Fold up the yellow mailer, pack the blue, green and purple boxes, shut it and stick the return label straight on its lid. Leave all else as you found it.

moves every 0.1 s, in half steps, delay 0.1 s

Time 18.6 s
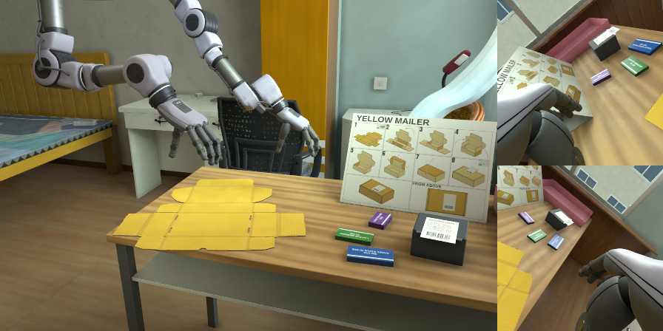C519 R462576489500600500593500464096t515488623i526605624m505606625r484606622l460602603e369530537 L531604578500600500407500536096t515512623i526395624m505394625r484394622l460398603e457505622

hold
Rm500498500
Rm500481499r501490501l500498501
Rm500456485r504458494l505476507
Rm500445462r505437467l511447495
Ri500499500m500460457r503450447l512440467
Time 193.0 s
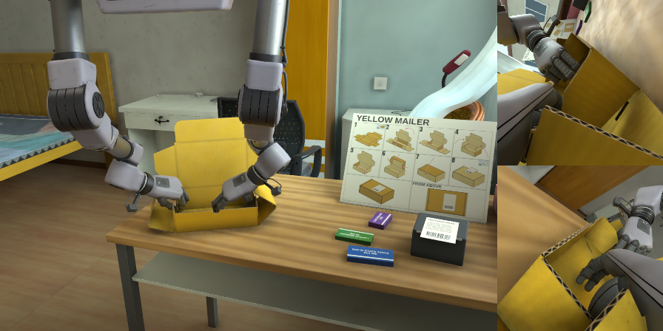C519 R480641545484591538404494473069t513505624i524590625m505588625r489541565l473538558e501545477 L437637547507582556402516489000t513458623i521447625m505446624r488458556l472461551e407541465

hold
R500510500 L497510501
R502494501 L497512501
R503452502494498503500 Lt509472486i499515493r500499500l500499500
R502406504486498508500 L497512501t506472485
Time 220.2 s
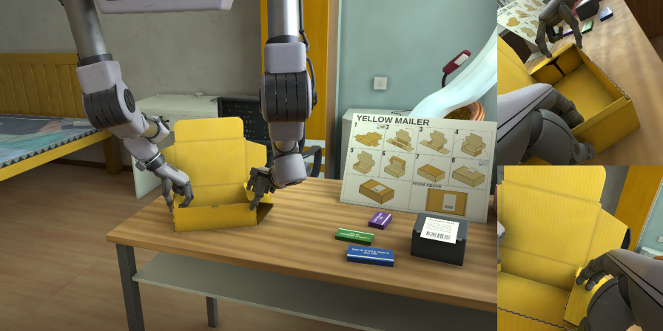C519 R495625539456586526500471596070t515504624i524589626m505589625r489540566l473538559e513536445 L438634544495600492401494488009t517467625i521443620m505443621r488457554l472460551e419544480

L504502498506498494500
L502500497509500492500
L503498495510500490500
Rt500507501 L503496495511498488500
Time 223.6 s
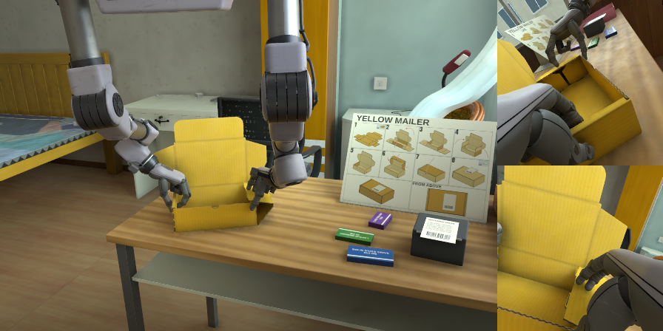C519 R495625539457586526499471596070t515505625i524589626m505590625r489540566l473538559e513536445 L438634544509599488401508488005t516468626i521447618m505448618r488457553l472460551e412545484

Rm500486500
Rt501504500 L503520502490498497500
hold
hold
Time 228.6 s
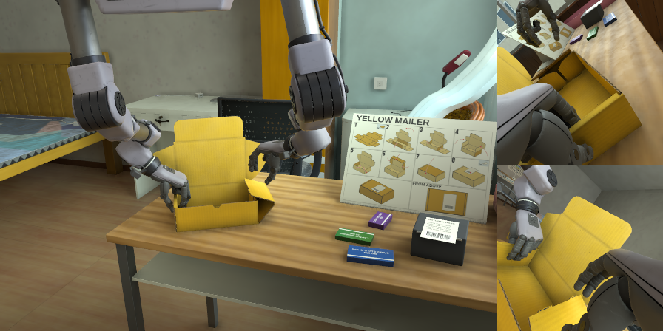C519 R504611545466590528429456555048t515514625i523578626m505577626r489540566l473538559e536537454 L439635544506600501401506487003t515468624i521450624m505450624r488457556l473461552e415544477

R537542524535446516500t500503500i500498500m500499500
R528550519529458521500t500499500i500501500m500502500
R516538512520474518500m500501500
R505514507508490509500
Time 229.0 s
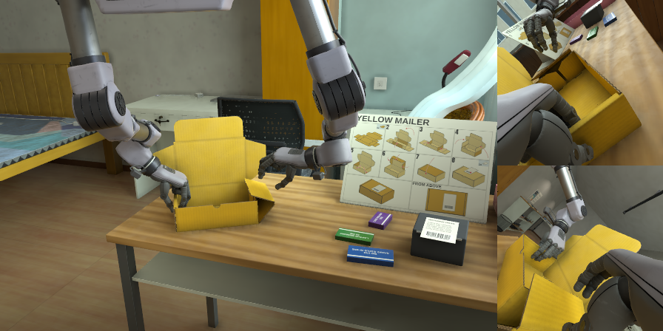C519 R510619550446577534422439515044t515517624i523576625m505576625r489541566l473538559e542541479 L439635544506600501401506487003t515468624i521450624m505450624r488457556l472461551e415544477

hold
hold
R500522512501496503500t500501500
R496540519503492506500
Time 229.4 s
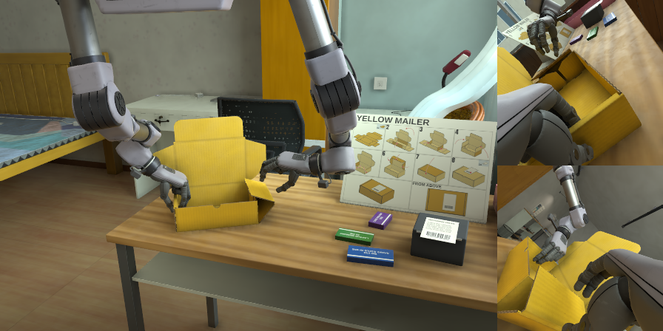C519 R510620550443575534423437512045t515517624i523577625m505576625r489541566l473538559e542542483 L439635544506600501401506487003t515468624i521450624m505450624r488457556l472460551e415544477

R489538519504494509500
R484528504
R476518498498496499500
R469508498496492495500
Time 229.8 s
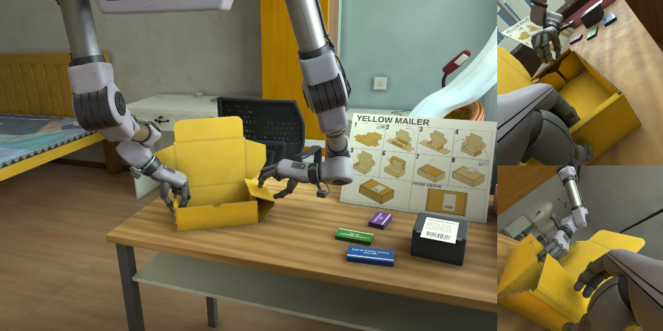C519 R507627553439572533426433508044t515517624i523577625m505576625r489541566l473538559e538542498 L439635544506600501401506487003t515468624i521450624m505450624r488457556l472460551e415544477

R465500501490482494500
R466494503486474492500
R464492507485470487500
R463498504485470482500
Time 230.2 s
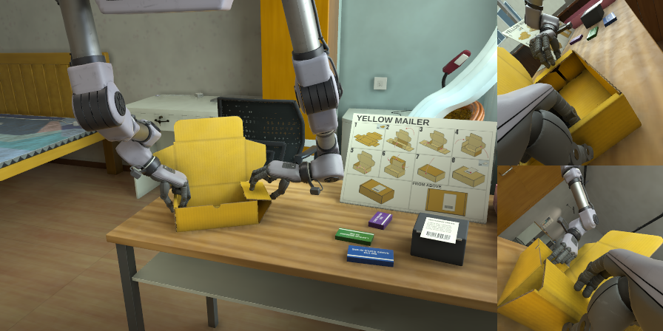C519 R500627553439577519422437502045t515517624i523577625m505576625r489541566l473538559e532543499 L439635544506600501401506487003t515468624i521450624m505450624r488457556l472461551e415544477

R465502501487472479500
R469504501489476475500
R476508498495484472500
R483512497500492468500
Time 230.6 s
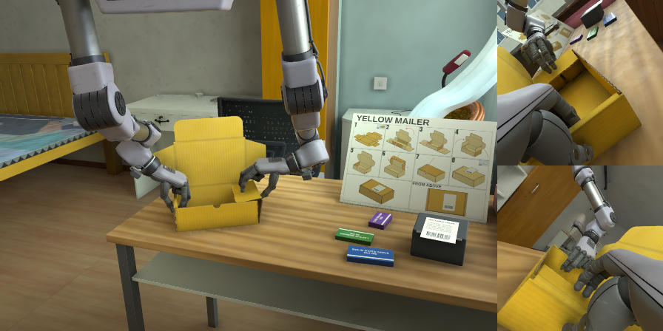C519 R494628552450587501413451491045t515517624i523577625m505576625r489541566l473538559e524545499 L439635544506600501401506487003t515468624i521450624m505450624r488457556l472460551e415544477

R486518496504498465500
R486520496504500465500
R489514498502500476500
hold
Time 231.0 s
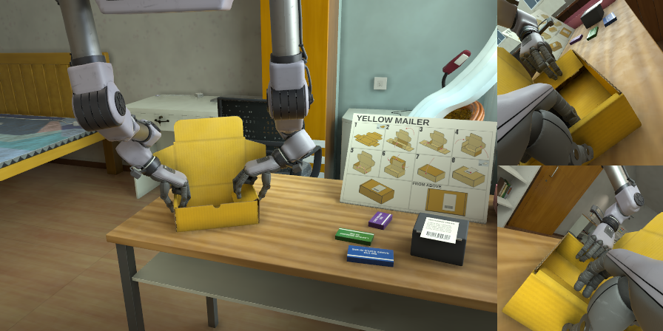C519 R492631552472596502405472489045t515517624i523577625m505576625r489541566l473538559e515546493 L439635544506600501401506487003t515468624i521450624m505450624r488457556l472460551e415544477

hold
Rt500502500
hold
R500502500501500498500t500501500i500499500
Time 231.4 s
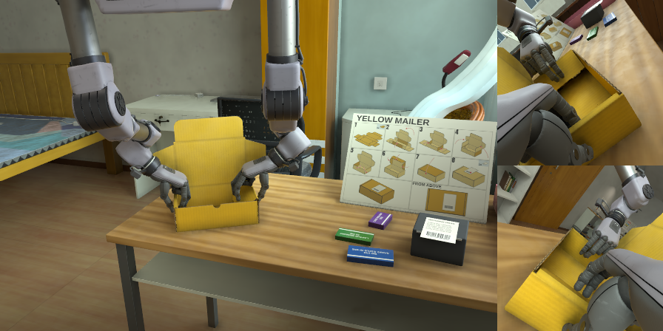C519 R492632552474597502404474488045t515517624i523577625m505576625r489541566l473538559e515546493 L439635544506600501401506487003t515468624i521450624m505450624r488457556l472460551e415544477

R498506499502500489500i500496500
R496508500503500479500t500499500
R496510500503500474500t500501500i500501500m500499500
R498508499502500476500t501514498i500497499m500494498r500500498l500500499 Lt504470487i499514493l500499499
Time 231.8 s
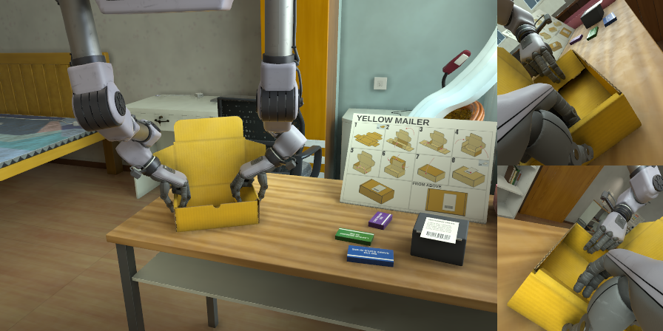C519 R492633552486599504402486488044t515516624i523574625m505576625r489541566l473538559e510546490 L439635544506600501401506487003t515468624i521450624m505450624r488457556l472460551e415544477

R502506501502498480500t502527494i499491498m500488496r500500497l500500497
R502506501502498485500t503533490i499485497m500485495r500500497
R502504501502498489500t502528491r500500497l500500498
R500502500t503529490i499490498m500491498r500500497l500500498
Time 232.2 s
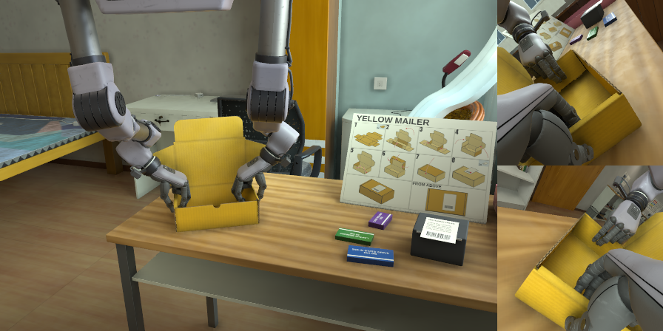C519 R493634552498600505401499486022t515527623i522564623m505563621r488542563l473538556e505546489 L439635544506600501401506487003t515468624i521450624m505450624r488457556l472460550e415544477

R501502498t503530490i499492499m500494500r500500497l500500498
R503502499t503530489i499493499m500495500r500500498l500500498
Rt503530489i500494499m500495500r500501498l500501498
Rt503530488i499492498m500493499r500500498l500501498
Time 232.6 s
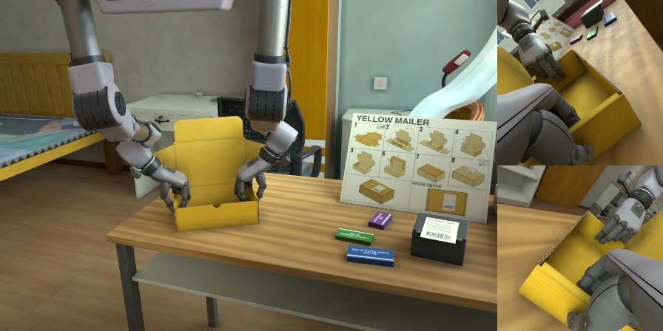C519 R494634552499600505401500486011t515532623i522558623m505559622r488545560l473538554e505546489 L439635544506600501401506487003t515469624i521450624m505450624r488457556l472460550e415544477

R494502499t503529488i499491497m500493498l500501498
Rm500493497r500499499l500501498
R492502498499500502500r500499499
Rt500510500i499488494m500488493
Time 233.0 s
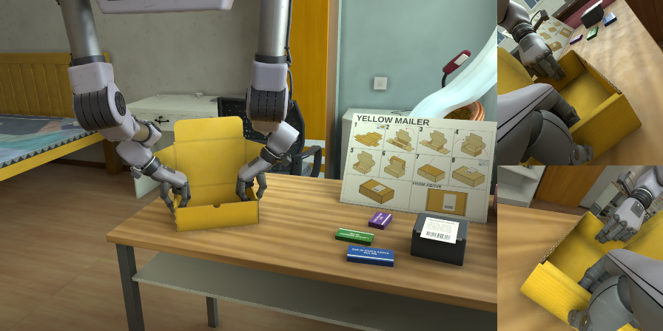C519 R495634552499600505401500486008t515534623i521557623m505557623r488545558l472540551e506546489 L439635544506600501401506487003t515469624i521450624m505450624r488457556l472460550e415544477

Rt501515497
Rt501516497i499489495m500490494
Rt502519495i499493497m500493496
Rt502519496m500494496
R496502500t502518496
hold
R496502500
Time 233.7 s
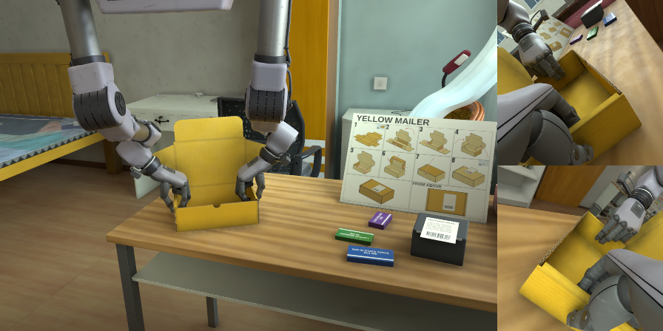C519 R494634552499600505401500486008t514531626i521554622m505554621r488544558l472540551e505546489 L439635544506600501401506487003t515468624i521450624m505450624r488457556l472460550e415544477

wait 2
R500502500504500514500
R505500499508500526500
R505500499506500529500
R504500500501500526500
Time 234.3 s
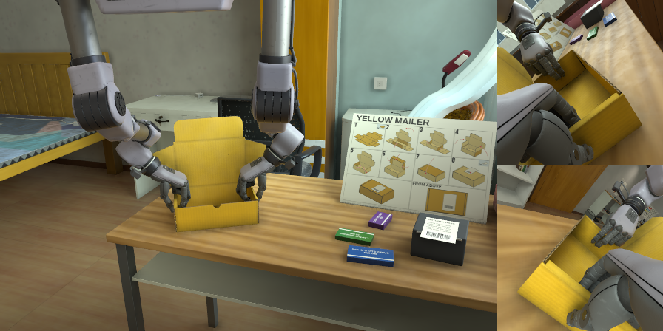C519 R494634552486599509402488486008t514532626i521554622m505555621r488544558l472540551e511546489 L439635544506600501401506487003t515468624i521450624m505450624r488457556l472460550e415544477

R502502501489498515500
R498502503479496504500
R497504505475496495500
R495508504477496491500t502516496
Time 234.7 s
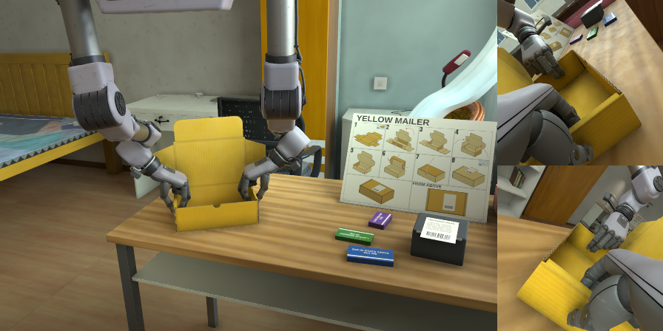C519 R495634552482598498403482486008t514532626i521554622m505555621r488544557l472540551e513546496 L439635544506600501401506487003t515468624i521450624m505450624r488457556l472460550e415544477

R495512504477496491500t502516497
R497514505477498491500m500493496
R497516505483500490500t503516497i499493496m500493496
R498516503489500491500i499492496m500492495
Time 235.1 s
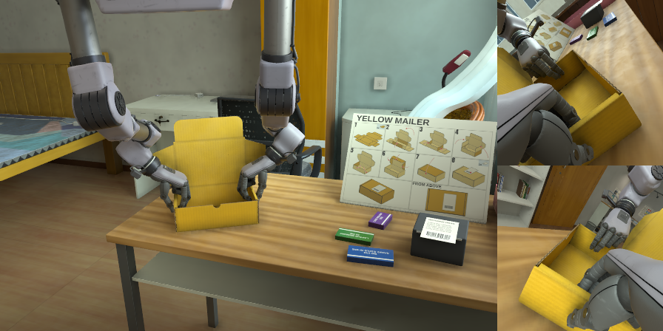C519 R494633552489599487402487485006t513531627i521551621m505552620r488544555l472540551e510545501 L439635544506600501401506487003t515468624i521450624m505450624r488457556l472460550e415544477

hold
hold
R499516502491502499500
hold
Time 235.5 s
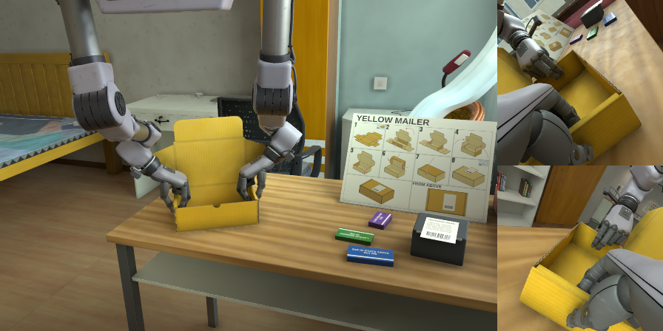C519 R494634552491599486402489485006t513531627i521551621m505551619r488544555l472540551e509545501 L439635544506600501401506487003t515468624i521450624m505450624r488457556l472460550e415544477

hold
hold
hold
hold
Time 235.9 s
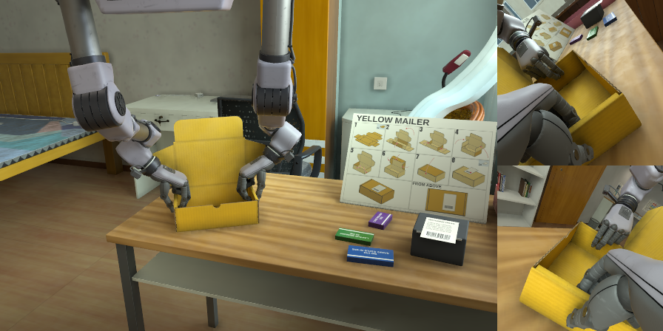C519 R494634552492599486402489485006t513530627i521551621m505551619r488544555l472540551e509545501 L439635544506600501401506487003t515468624i521450624m505450624r488457556l472460550e415544477

R501518503492500498500
R501520503491500495500
R499522502492502493500
R499524502492502493500
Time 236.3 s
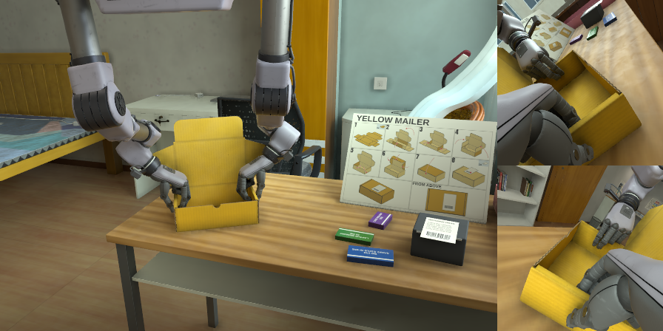C519 R494634552495599486401492485005t513530627i521551621m505551619r488543554l472540551e508545501 L439635544506600501401506487003t515468624i521450624m505450624r488457556l472460550e415544477

R501526503491502495500
R501526503490502497500 Lt504470488i499515492
hold
hold
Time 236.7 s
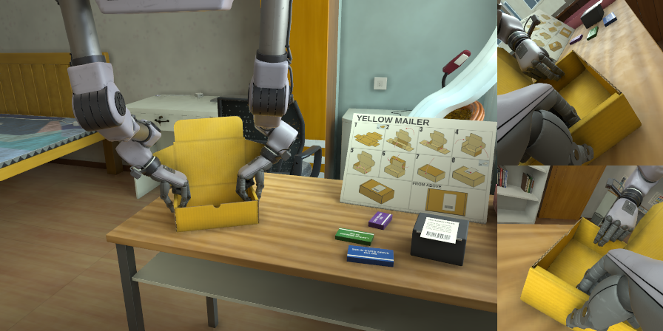C519 R494634552497599486401495485005t514530627i521550620m505550619r488543554l472540551e507545501 L439635544506600501401506487003t515468624i521450624m505450624r488457556l472460550e415544477

R502524501
hold
hold
R502516501493500500500t501509498i500497498m500497498r500500502 L501506498499500497500t502484495i499508496m500507496
R500510500497500501500t499500500i500499500m500499500r500500501 L500502500500498496500t500499500i500501500m500501500
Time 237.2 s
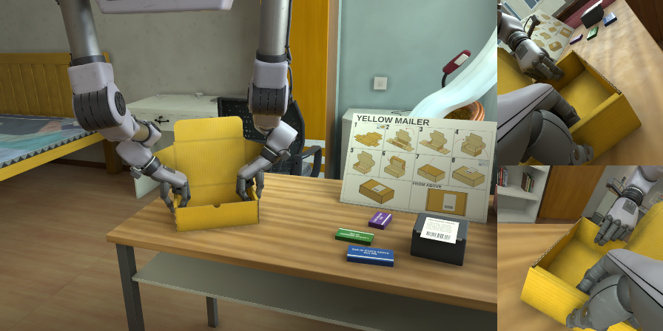C519 R494634552498599486401496485005t514530627i521550620m505550619r488543554l472540551e507545501 L439635544506600501401506487003t515469624i521450624m505450624r488457556l472460550e414544477

R500506500497500501500t500499500i500501500m500501500 L502502501t500501500i500499500m500499500
R500502500497502501500 L502500501
R500496500503502499500t500500499i500501500m500501500 L503496502502500497500i500499500m500499500
R499490497509502501500t500500499i500501500m500501500 L503490499503498495500t500500499i500499500m500499500
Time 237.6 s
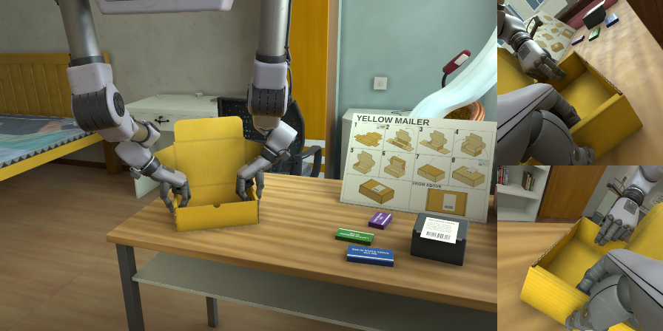C519 R494634553498599488401496485009t514528627i521551620m505552619r488543554l472540551e507545499 L439635545508600502401508486008t515472624i521448624m505449624r488457556l472460550e414544477

R498480496513502510500t500496499i500505501m500505501 L502482497504498493500t500503499i501495500m500495500
R499472495513504517500t501495498i501514503m500513504r500498504l500499504 L501474498505498491500t500506500i501488501m500487501r500502504l500501504
R504462498514504520500t502493497i502519504m500518505r500499505l501498505 L500462500507498488500t500509500i501485501m500484501r500503506l500501505
R504454498515504522500t502493498i502520503m500518504r500499505l501498506 L497454498506496485500t500511500i501485501m500484501r500503507l500501504
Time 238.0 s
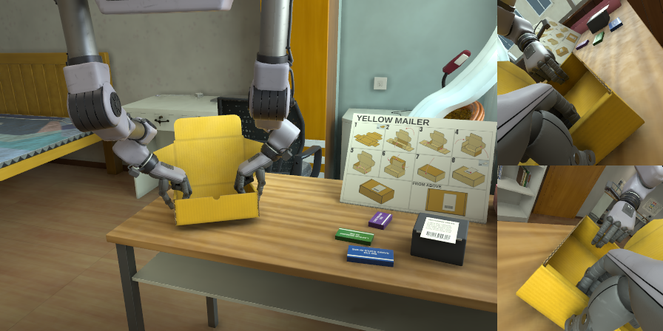C519 R493629552490599497401490487023t514523625i522561623m505561622r488542557l473539553e509546491 L440630545513599505402514485022t515477624i522440625m505440625r488458558l472460552e412543473

R503444499509504521500t501494499i502517502m500516502r500499506l500499504 L494442499506496482500t500509500i501486500m500487500r500501506l500501504
R504440498502504520500t500493500i501514501m500514501r500499505l500500503 L496440500504498481500t500509500i501487500m500488500l500501504
R502460501499502513500t500492500i501513500m500513500r500499505 L497460501503500488500t500509500i501488500m500489500l500501504
Rt500490500i501512500m500512500l500500501 Lt500510500i501489500m500489500l500501502
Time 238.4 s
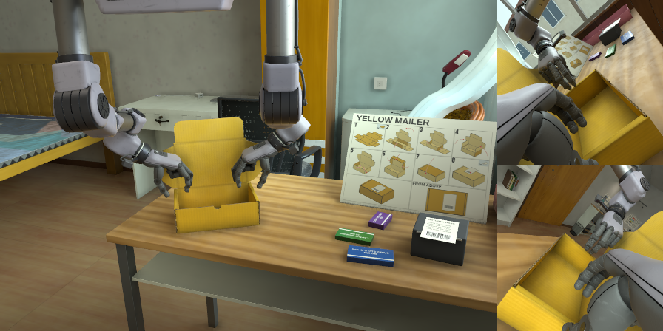C519 R493618552476597503403477488053t515515624i524583626m505582625r489541564l473538559e515546484 L439618544524597509405526484051t515488624i523422625m505422625r489460565l473462558e407542467

R502500501t500491500i501510500m500510500 Lt500509500i501491500m500490500
Ri500505500m500505500 Lt500505500
Ri500501500m500501500 Lt500501500
Ri500498500m500498500 Lt500498500i500499500
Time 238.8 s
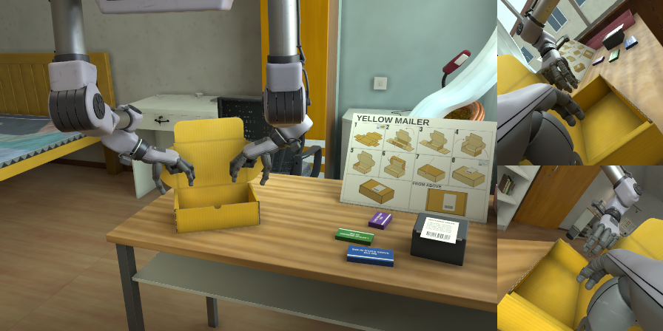C519 R493617552475597502404476489074t515504624i525594625m505592625r489540566l473537559e515546485 L440617544525596509405527484072t515498624i524412625m505411625r489460565l473462559e407542467

Ri500497500m500497500
Ri500497500 L502500501
Ri500497500
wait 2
R551492465502484497500t500499500i500501500m500501500 L458474480500506488500
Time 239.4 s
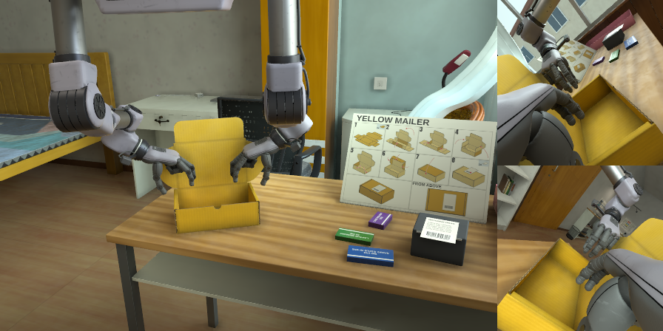C519 R493617552475597502404476489071t515504624i524590625m505590625r489540566l473537559e515546485 L440617545525596509405527484070t515496624i524411625m505411625r489460565l473462559e407542467

R602482427503468490500t500498500i500502500m500502500 L416444461501512475500
R627478405503458490500 L390430446499516469500
R625480408503458490500 L393430450498518467500
R629478413503458490500m500501500 L396430456498518467500
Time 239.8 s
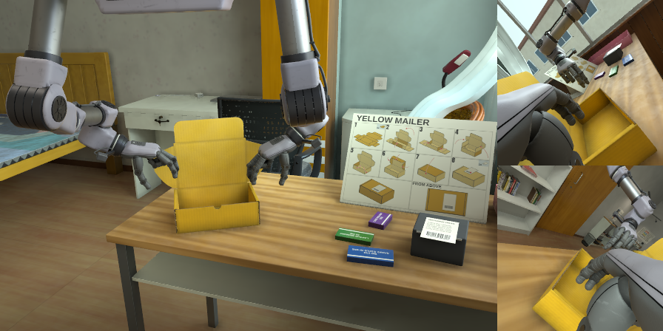C519 R513613538480598500407481467074t515502624i525591625m505591625r489540566l473537559e533543474 L424606536541591507409541492070t515496624i524411625m505410625r489460566l473462559e373535463

R629478408503458490500 L397432454498518467500
R625478408503458490500 L413444459497514473500
R629478408504458489500 L430454469499510478500
R627478412503460490500 L463476483499506486500
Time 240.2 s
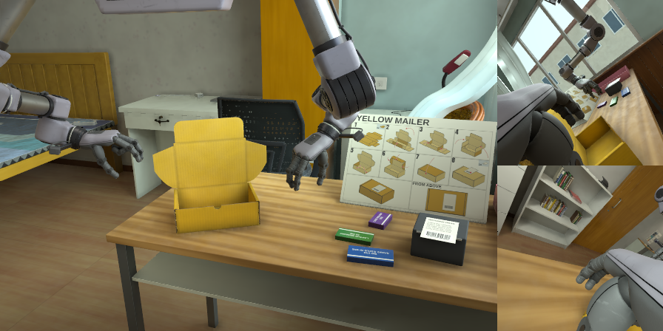C519 R540609519488599499421489440075t515502624i525591625m505592625r489540566l473537559e554532463 L405593528559581500419559501070t515496624i524411625m505410625r489460566l473462559e346520468

R628478410502458489500 L485490494
R629478408503458488500
R623478412503460490500
R604480424502466492500
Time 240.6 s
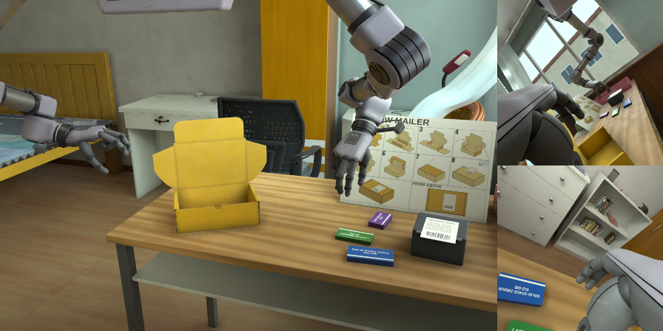C519 R567604500496600499441497419075t515502624i525591625m505592625r489540566l473537559e574513454 L402590526562578499422562502070t515496624i524411625m505410625r489460566l473462559e344518469

R582484441502474492500
R544492468502486497500
R516498488501494498500 L500500500
hold
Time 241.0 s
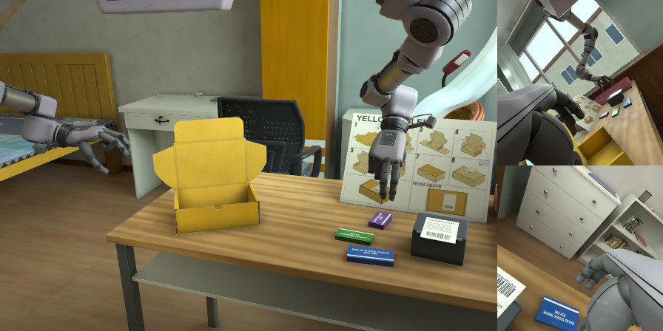C519 R581601490500600500455500411075t515502624i525592625m505592625r489540566l473537559e582501453 L402590526562578499422562502070t515496624i524411625m505410625r489460566l473462559e344518469

hold
hold
hold
B496502504
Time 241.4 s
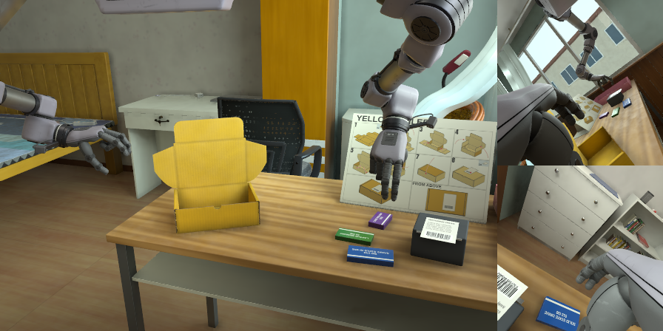C519 R581602490500600500455500411075t515502624i525592625m505592625r489540566l473537559e582501453 L402590526562578499422562502070t515496624i524411625m505410625r489460566l473462559e344518469

B485506514
B469511528
B457515539
B450518545
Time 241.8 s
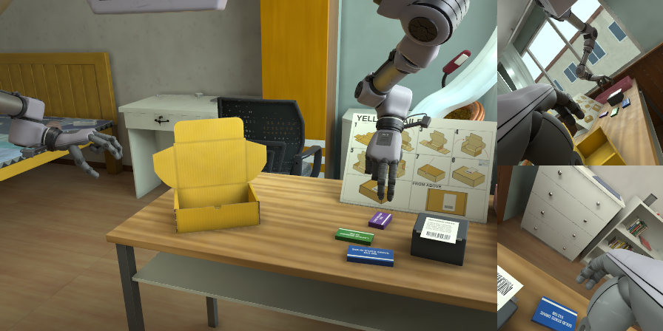C519 R576601488500600500461500408075t515502624i525592625m505592625r489540566l473537559e579501452 L395590512562578503422562497070t515496624i524411625m505410625r489460566l473462559e341519450

R499500497 B452517543
B460514536
B473509525
hold
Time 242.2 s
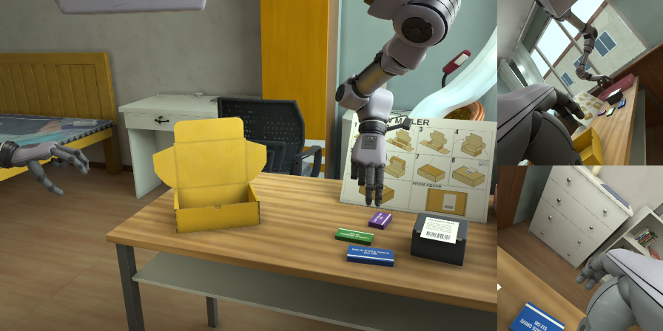C519 R567602483500600500471500404075t515502624i525592625m505592625r489540566l473537559e574501448 L384590487562578510423562488070t515496624i524411625m505410625r489460566l473462559e338518421

hold
hold
hold
hold
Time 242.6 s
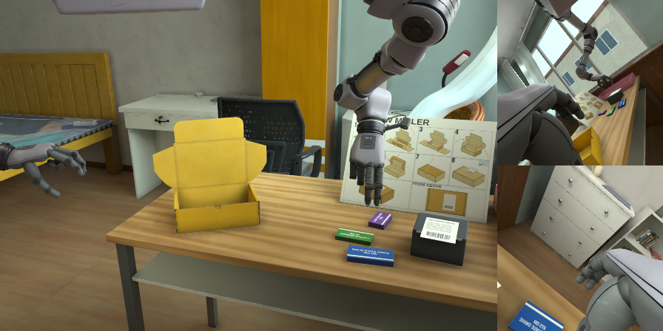C519 R567601484500600500471500404075t515502624i525592625m505592625r489540566l473537559e575501448 L385590488562578510423562488070t515496624i524411625m505410625r489460566l473462559e338518421

hold
hold
R500506500e500506500 L500506500e500506500
R500520500e500520500 L500520500e500520500
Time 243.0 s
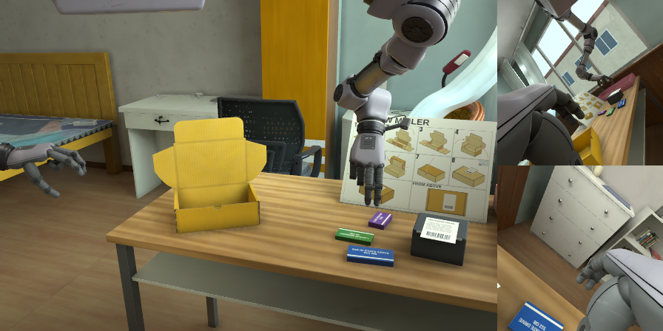C519 R567602484500600500471500404075t515502624i525592625m505592625r489540566l473537559e575502448 L385591488561578510423562488070t515496624i524411625m505410625r489460566l473462559e338519421

R500536500e498538499 L500536500e502536501
R500550500e491554495 L500548500e506548501
R500554500e487562495 L500554500e508552502
R498550499e493552496 L500550500e506548501
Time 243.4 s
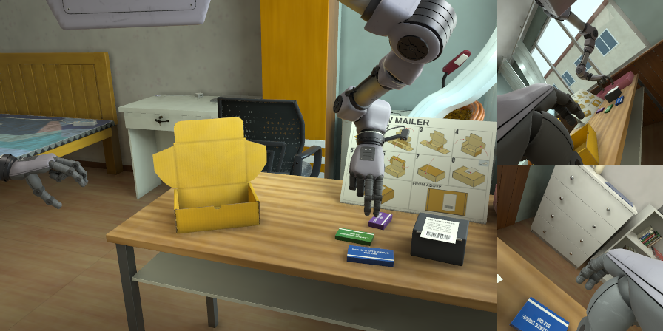C519 R567611484500600500471500404075t515502624i525592625m505592625r489540566l473537559e573512447 L385600488562578510423562488070t515496624i524411625m505410625r489460566l473462559e339528421

R500542500e500542500 L500542500e500542500
R500540500e503538502 L500540500e497540498
R500532500e515524506 L500532500e490534497
Re515508506 L500516500e490518497
